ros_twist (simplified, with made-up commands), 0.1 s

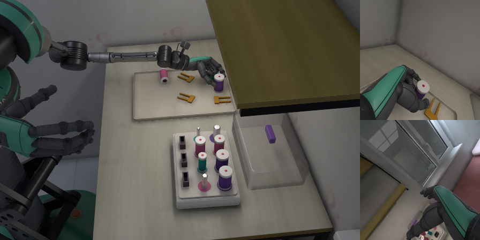R 466 -158 506, 51 84 -16, 84 -53 -10, 96, tips 15 -12 123, 21 106 124, 4 106 125, -13 107 122, -28 104 102. L 614 528 56, 77 -28 -57, -34 -94 0, 33, tips 15 -14 124, 15 -80 126, 6 -44 74, -10 -40 66, -21 -39 59. Base. Camera 790 -550 946, -21 67 -71, 96 27 -3

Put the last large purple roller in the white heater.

right_twist: {linear: {x: 0.000, y: 0.000, z: 0.000}, angular: {x: 0.00, y: 0.00, z: 0.00}}
right_gripper: {position: 0.096}
right_thumb: {thumb_x: 0.000, thumb_y: 0.000, thumb_z: 0.000}
right_index: {index_x: 0.000, index_y: 0.000, index_z: 0.000}
right_middle: {middle_x: 0.000, middle_y: 0.000, middle_z: 0.000}
right_ring: {ring_x: 0.000, ring_y: 0.000, ring_z: 0.000}
right_little: {little_x: 0.000, little_y: 0.000, little_z: 0.000}
left_twist: {linear: {x: 0.000, y: 0.000, z: 0.000}, angular: {x: 0.00, y: 0.00, z: 0.00}}
left_gripper: {position: 0.027}
left_thumb: {thumb_x: 0.000, thumb_y: -0.020, thumb_z: 0.000}
left_index: {index_x: 0.000, index_y: 0.020, index_z: 0.000}
left_middle: {middle_x: 0.000, middle_y: 0.000, middle_z: 0.000}
left_ring: {ring_x: 0.000, ring_y: 0.000, ring_z: 0.000}
left_little: {little_x: 0.000, little_y: 0.000, little_z: 0.000}
cmd_vel: {linear: {x: 0.000, y: 0.000}, angular: {z: 0.00}}
